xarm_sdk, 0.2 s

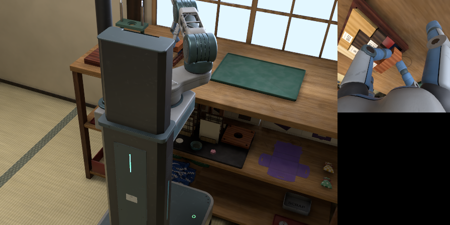R 622 136 859, -15 1 -99, -9 -100 0, 21, tips 0 -20 157, 97 0 156, 0 20 157, -98 0 156. Base. Camera -1109 -482 1737, 75 29 -59, 38 -92 3
arm.set_servo_cartesian([621.6, 136.2, 859.0, 179.9, 8.6, -5.1])
arm.set_gripper_position(111)
arm.move_thumb(0.0, -19.7, 156.7)
arm.move_index(97.5, 0.0, 155.9)
arm.move_middle(0.0, 20.3, 156.8)
arm.move_ring(-98.3, 0.0, 155.7)
base.move(0.0, 0.0, 0.0)

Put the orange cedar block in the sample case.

arm.set_servo_cartesian([622.0, 136.8, 851.7, 179.9, 8.6, -5.1])
arm.set_gripper_position(35)
arm.move_thumb(0.0, -5.5, 149.7)
arm.move_index(97.1, 0.0, 156.1)
arm.move_middle(0.0, -3.1, 143.8)
arm.move_ring(-98.0, 0.0, 155.8)
